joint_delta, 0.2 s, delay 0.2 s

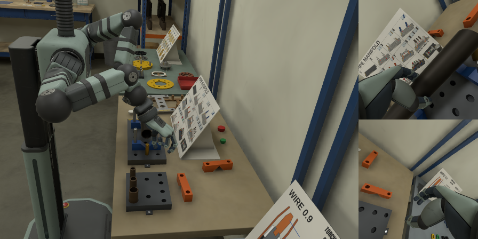R joints 149 91 47 124 84 23 -35, 411 -438 249, 0 1 -100, 90 -43 0, 37, tips 12 14 104, 20 64 105, 6 64 105, -9 34 55. L joints 122 -18 46 126 53 29 47, 382 0 126, 0 -5 -100, -100 1 0, 40, tips 13 -12 104, 20 -65 106, 6 -65 105, -9 -37 47. Torso joints 820. Base. Camera 288 -1288 808, 17 87 -46, 98 -15 8

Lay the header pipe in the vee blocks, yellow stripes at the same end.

R501501501500501500500501t500499500i500500500m500500500r500500499 L491505508496516498502485t504460485i498522494m499520493r500500500 B500500500
